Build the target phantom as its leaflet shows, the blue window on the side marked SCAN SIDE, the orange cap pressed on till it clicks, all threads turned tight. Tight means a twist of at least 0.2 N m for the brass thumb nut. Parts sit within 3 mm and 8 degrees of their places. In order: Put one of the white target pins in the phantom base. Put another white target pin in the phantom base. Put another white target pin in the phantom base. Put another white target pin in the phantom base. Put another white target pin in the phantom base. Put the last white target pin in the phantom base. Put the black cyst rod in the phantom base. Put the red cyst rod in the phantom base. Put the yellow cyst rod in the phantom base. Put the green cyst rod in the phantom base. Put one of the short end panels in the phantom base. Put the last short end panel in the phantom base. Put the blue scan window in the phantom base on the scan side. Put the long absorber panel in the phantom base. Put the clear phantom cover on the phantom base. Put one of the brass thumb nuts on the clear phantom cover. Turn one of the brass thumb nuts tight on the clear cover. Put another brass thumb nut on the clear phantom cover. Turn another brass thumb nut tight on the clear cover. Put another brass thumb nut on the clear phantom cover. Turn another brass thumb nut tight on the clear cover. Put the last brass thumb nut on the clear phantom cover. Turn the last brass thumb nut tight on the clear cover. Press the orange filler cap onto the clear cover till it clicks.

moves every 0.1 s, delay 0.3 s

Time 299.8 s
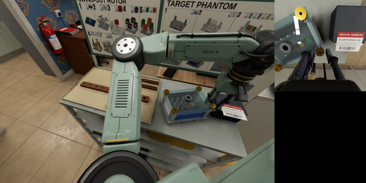C548 R581593315500600500600500490034e493544328 E477547

R500500500500447500481
R500501500501466500500
R500501500501491500500
R500501500500521500500
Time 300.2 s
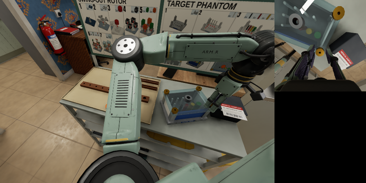C548 R581593315500600500575500566034e492543328 E477547

R500500500499544500500
R500500500500554500500e505518507
R500500500500557500500
R500500500500557500500
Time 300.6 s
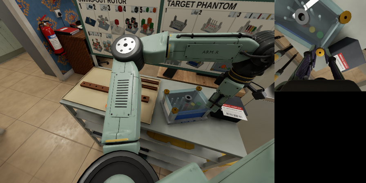C548 R581593315500600500587500549025e493546329 E477547

R500500500500556500500e503512504
R500500500500556500500e500499500
R500500500500556500500e500501500
R500500500500556500500e500501500
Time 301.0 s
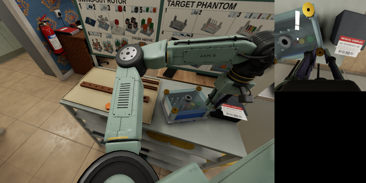C548 R581594315500600500595500468024e495553331 E477547

R500500501500556500500e500500500
R500500501500556500500e501500500
R500500501500556500500e499497499
R500500501500557500500e502501500
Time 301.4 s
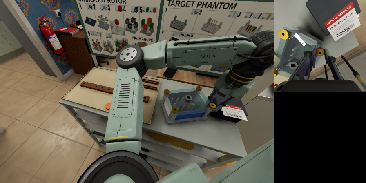C548 R581593315500600500550500413024e495553331 E477547

R500500501500556500500e500497499
R500500501500556500500e500500500
R500500501500556500500e500499500
R500500501500556500500e500499500
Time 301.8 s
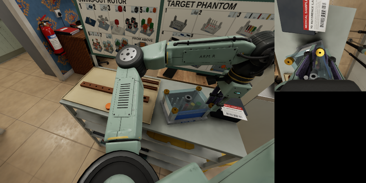C548 R581593315500600500469500405024e495553332 E477547

R500500501500556500500e501504501
R500500501500556500500e500501500
R500500501500556500500e501500500
R500500501500557500500e500497499
